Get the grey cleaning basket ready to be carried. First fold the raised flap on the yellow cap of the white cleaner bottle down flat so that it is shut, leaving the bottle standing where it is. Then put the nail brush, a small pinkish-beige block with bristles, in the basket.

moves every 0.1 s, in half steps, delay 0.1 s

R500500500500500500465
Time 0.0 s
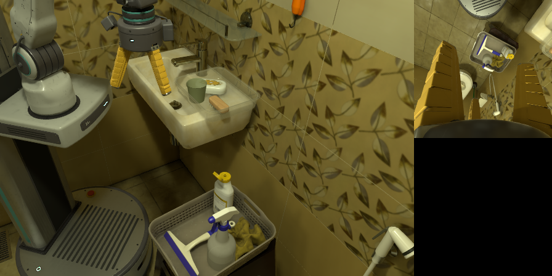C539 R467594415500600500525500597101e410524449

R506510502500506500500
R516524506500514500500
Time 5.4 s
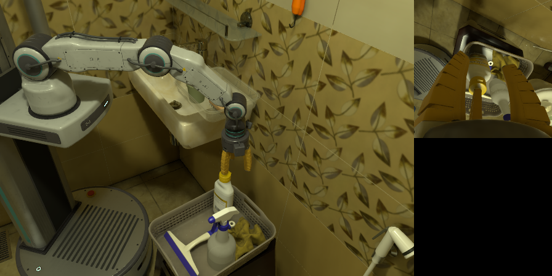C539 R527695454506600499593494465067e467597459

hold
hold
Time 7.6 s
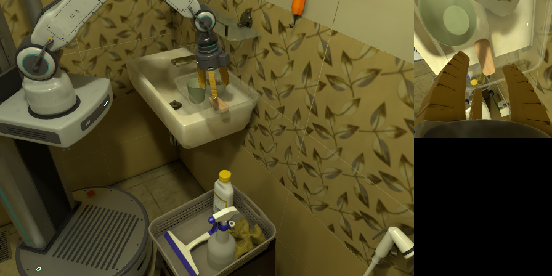C539 R508642495517598504584484552067e444545480

hold
hold
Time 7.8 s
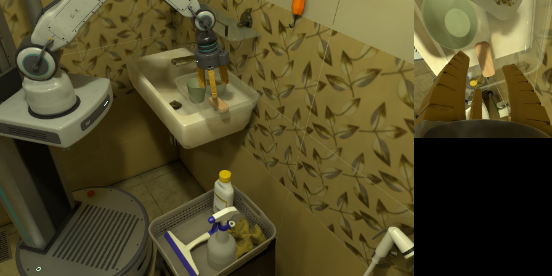C539 R508643495517598504584484552067e444545480

R504534498500502504500
R510568496498502508500
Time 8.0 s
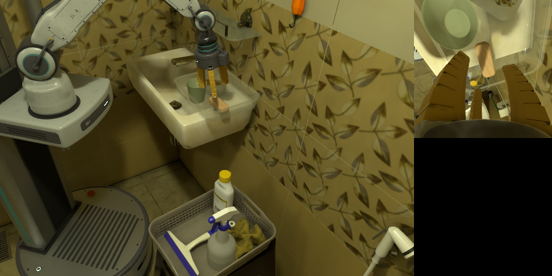C539 R508647495515599503585486551067e445547481

R512576496498500508500
R510562498500500506500
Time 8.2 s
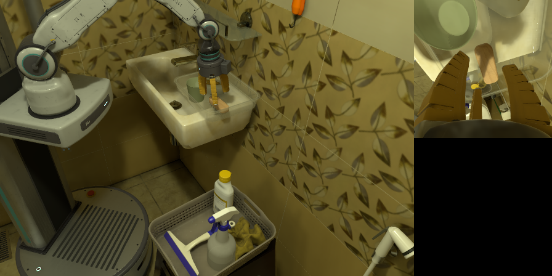C539 R510655495512599503585489551067e450553481

R504544498500500504500
R502528498500500502500
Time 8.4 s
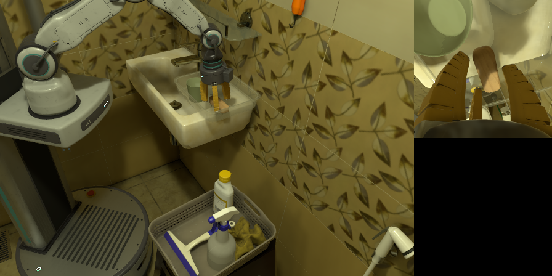C539 R510660495510599502585490551067e453557482

R500512498
hold
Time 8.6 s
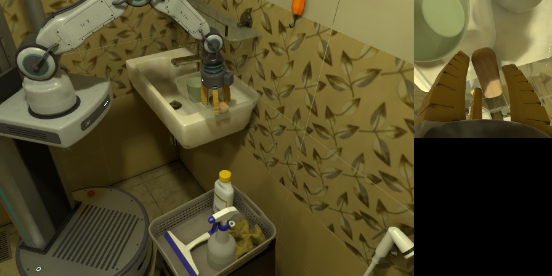C539 R511661495510599502585490551067e454559482

hold
hold
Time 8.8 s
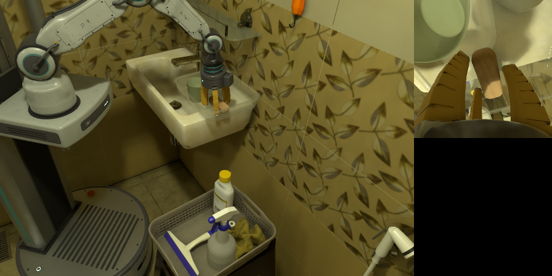C539 R511661495510599502585490551067e454558482

R500500498500500500460
R500500498500500500460
R500500498500500500460
hold
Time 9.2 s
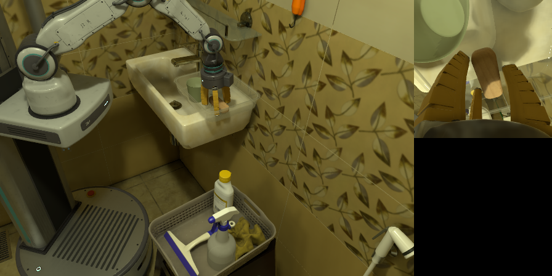C539 R511661495510599502585490551066e454559482

hold
R498498498500500500460
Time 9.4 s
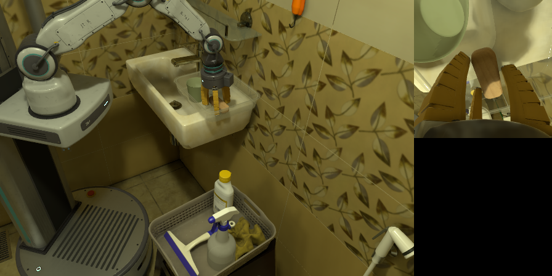C539 R511661495510599502585490551053e454559482

R498498498500500500460
R498498498500500500490
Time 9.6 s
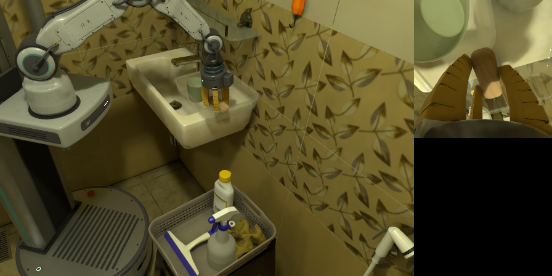C539 R510661495510599502585490551051e454558482

R500500500500500500490
R500500500500500500490
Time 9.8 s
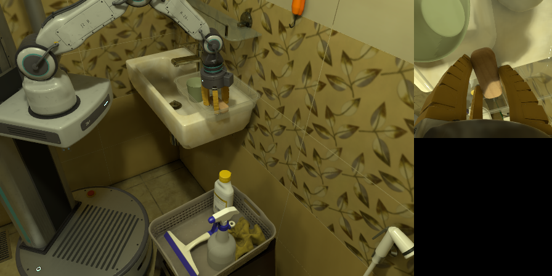C539 R511661495510599502585490551051e454558482

R498492498500500498490
R496476498500500498490
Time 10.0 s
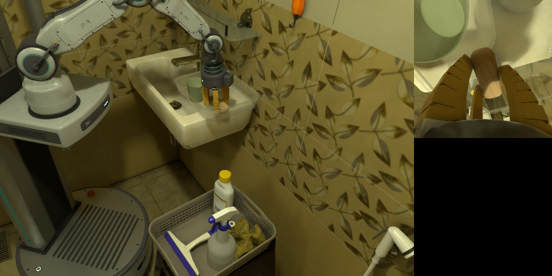C539 R510660495510599502585490551051e453558482

R494454496502504496500
R488436492502510494500
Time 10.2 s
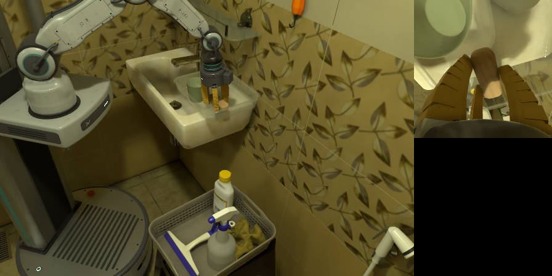C539 R510654495513599503586488549051e451555482

R480432478504518496500
R471440456504528500500
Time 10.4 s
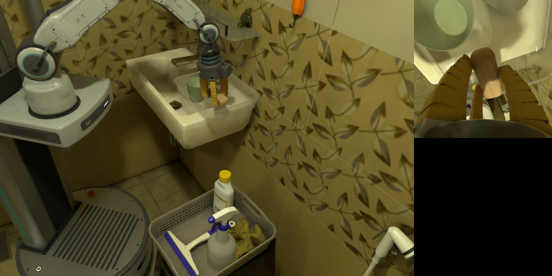C539 R508648493514599503588486545051e447549480

R461454434504534500500
R453468419504538500500
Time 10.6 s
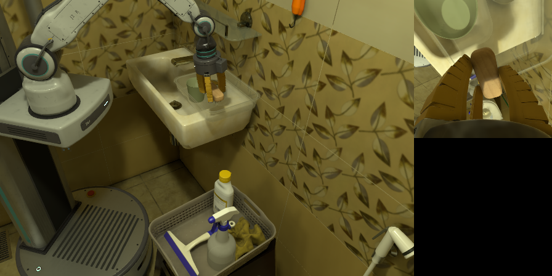C539 R504643487515599502593485533051e442543476

R451486413502538502500
R453502411502536502500
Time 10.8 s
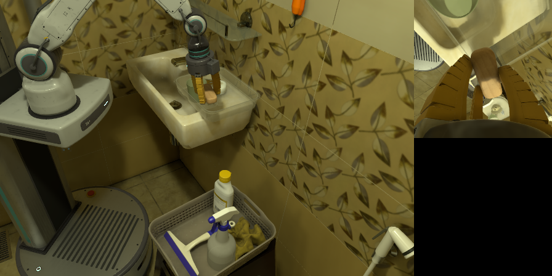C539 R499641478515599501597485519051e439539472

R459520413502536502500
R463536418502538502500
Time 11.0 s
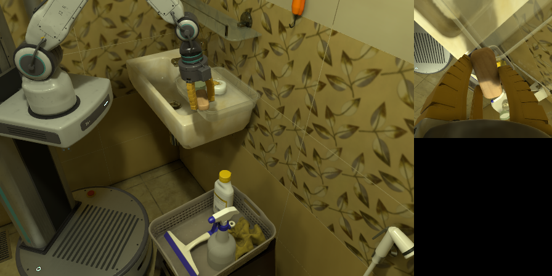C539 R494643469514599500599486505051e437537467

R471554422502538502500
R477570428502538500500
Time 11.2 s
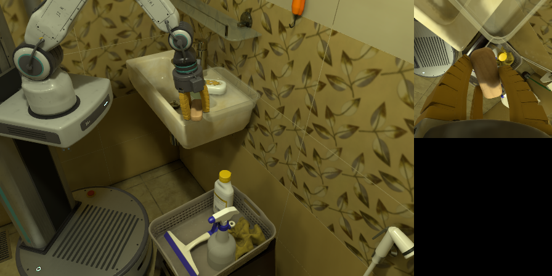C539 R491649460514599499599486491051e439539463

R485582434502536500500
R491588440502536500500
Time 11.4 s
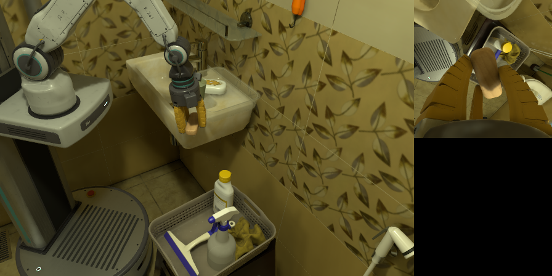C539 R489658454513599498596487477051e443543459

R497594444502536500500
R501596446502534500500
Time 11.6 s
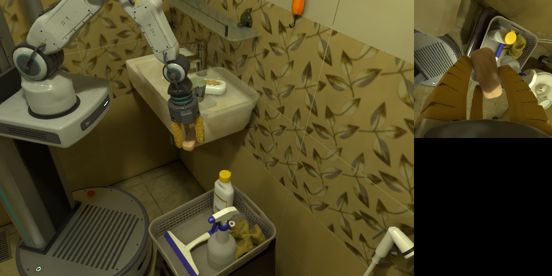C539 R489671446512599498591488461051e449550455

R501596448502532500500
R503596450502532500500
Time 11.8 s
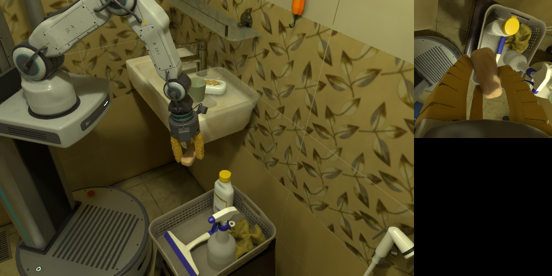C539 R489679442512599497587488452051e454558450

R503598450502534500500
R503598452502534500500
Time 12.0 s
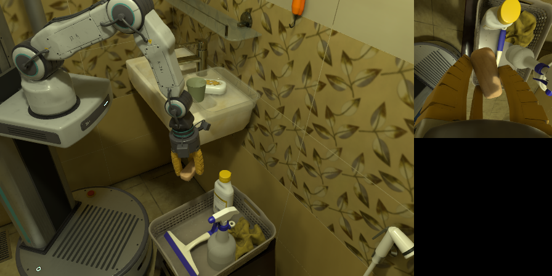C539 R489690437511599497580490441051e458568446

R501600456502534500500
R498600460502534500500
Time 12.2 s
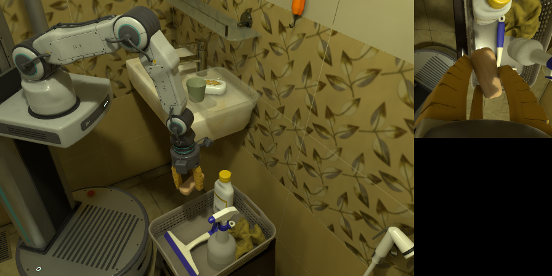C539 R489704431510599497570491429051e460578441

R498592468502532498500
R498574480502526498500
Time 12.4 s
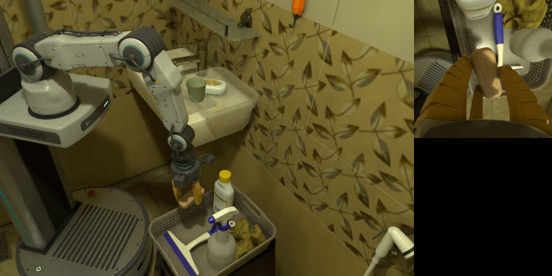C539 R489713428510599497561491421051e462588438

R498548492502516498500
R500520498
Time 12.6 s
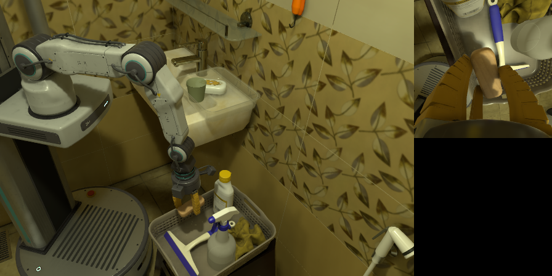C539 R489717428510599496558492419051e462594437

R500502500500502500500
hold
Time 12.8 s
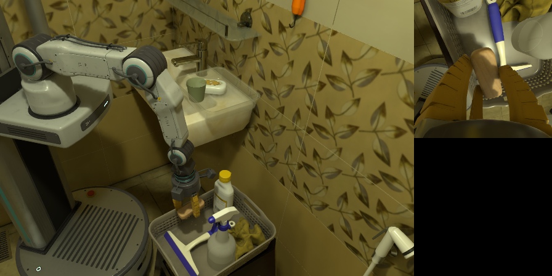C539 R489718428510599496557492418051e462595437

hold
R500536500
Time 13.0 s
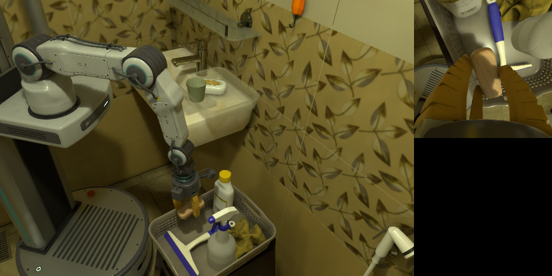C539 R489718428510599496557492418051e462595437

R500572498
R498588500
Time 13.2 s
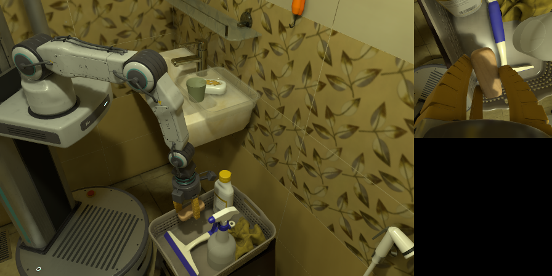C539 R489726428509600497557492418051e463602437

R498584500
R498574500
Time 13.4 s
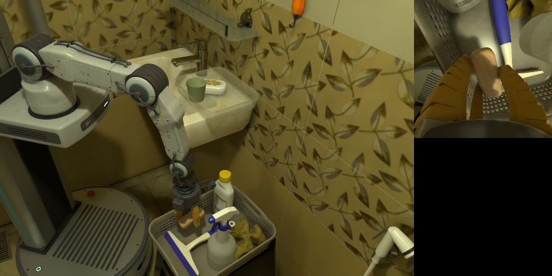C539 R489737428509600497557492418051e462612437

R500560500
R500542500
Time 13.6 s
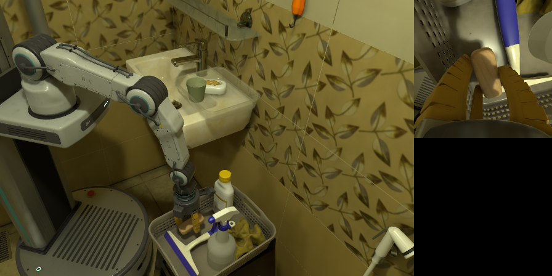C539 R489742428509600497557492418051e461619438

R498526500
hold
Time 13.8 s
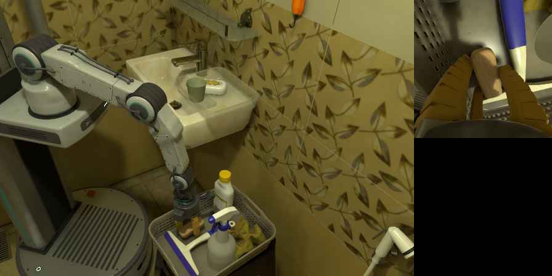C539 R489745428509599497557492418051e460623438

R500502498
hold
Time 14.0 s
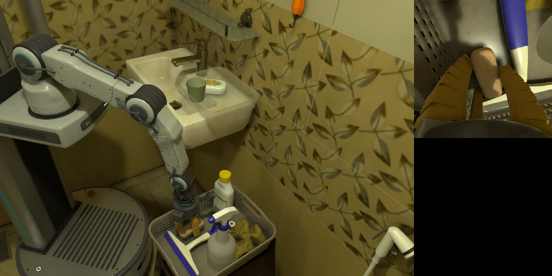C539 R489745428509599497557492418051e460623438

hold
R500502502500500500511
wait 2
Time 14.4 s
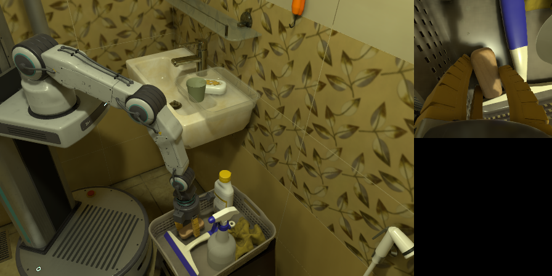C539 R489745427509600497557492418051e460623438

hold
hold
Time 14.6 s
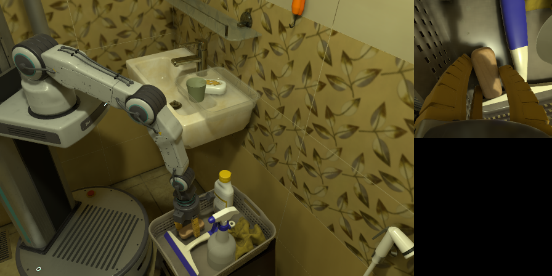C539 R489746428509600497557492418062e460623438

R500498500
R498496500
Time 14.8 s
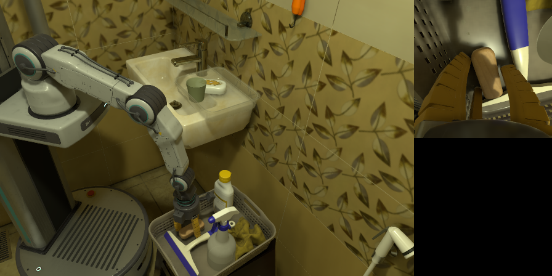C539 R489745428509600497557492418062e460623438

R500486500
R500470498
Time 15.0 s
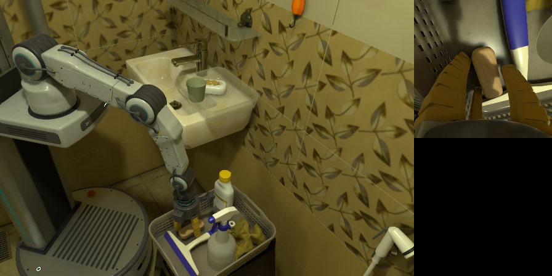C539 R489744428509600497557492418062e461622438

R500446498
R500428500
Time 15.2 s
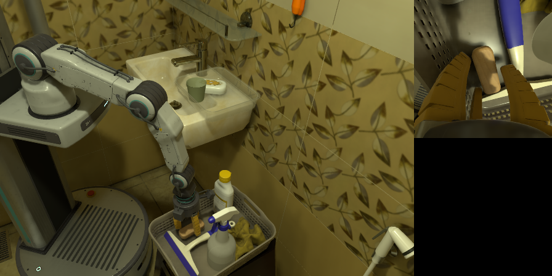C539 R489739427510599496557492418062e462616437

R500414500
R500406500
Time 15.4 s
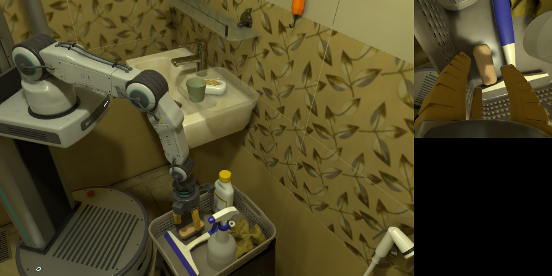C539 R489730428510599496557491418062e463606437

R500400500
R498400500
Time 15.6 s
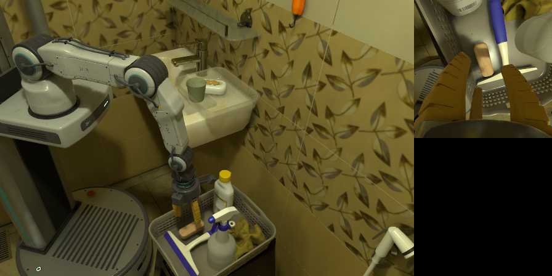C539 R489716428510599496557491418062e462595437

R498402500
R500406498
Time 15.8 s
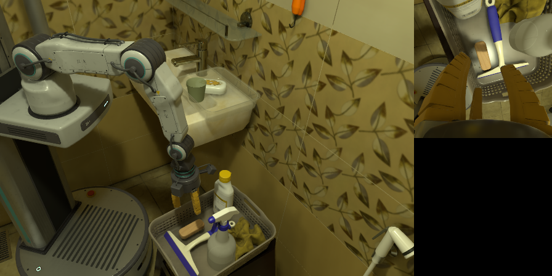C539 R489705428510599496557491418062e461585438

R500422498
R500444500
